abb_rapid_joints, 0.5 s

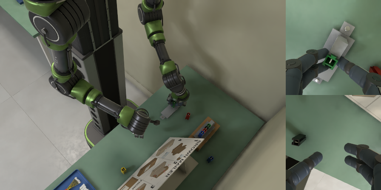R joints -15 -20 106 37 -100 71, 279 -101 901, 0 0 -100, 58 -81 0, 35, tips 0 -27 145, 12 26 147, -12 26 147. L joints -27 -25 99 -31 -58 -120, 290 161 834, -14 1 -99, 92 37 -13, 10, tips 0 12 145, 12 -16 149, -12 -13 147. Torso joints 808. Base. Camera 597 -458 2019, -34 39 -86, 72 69 2
T_ROB_R: MoveAbsJ [-14.7,-19.8,106.0,37.5,-100.1,71.4], vmax, fine, tool0;
T_ROB_R: g_MoveTo 35.4;
T_ROB_R: Set_thumb [0.0,-26.6,145.5];
T_ROB_R: Set_index [11.5,26.0,146.5];
T_ROB_R: Set_middle [-11.5,25.8,146.6];
T_ROB_L: MoveAbsJ [-26.8,-24.6,98.7,-31.4,-57.7,-119.5], vmax, fine, tool0;
T_ROB_L: g_MoveTo 9.9;
T_ROB_L: Set_thumb [0.0,12.4,144.9];
T_ROB_L: Set_index [11.5,-15.8,148.8];
T_ROB_L: Set_middle [-11.5,-13.4,146.6];
Set_torso [808.2];
Set_base [0.0,0.0,0.0];

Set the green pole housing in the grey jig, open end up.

T_ROB_R: g_MoveTo 35.3;
T_ROB_R: Set_thumb [0.0,-26.7,145.4];
T_ROB_R: Set_index [11.5,26.1,146.5];
T_ROB_R: Set_middle [-11.5,25.9,146.5];
T_ROB_L: MoveAbsJ [-27.0,-24.4,98.1,-31.6,-57.5,-119.0], vmax, fine, tool0;
T_ROB_L: g_MoveTo 14.1;
T_ROB_L: Set_thumb [0.0,14.9,145.2];
T_ROB_L: Set_index [11.5,-18.7,148.6];
T_ROB_L: Set_middle [-11.5,-16.3,146.6];
Set_base [0.1,0.1,0.0];
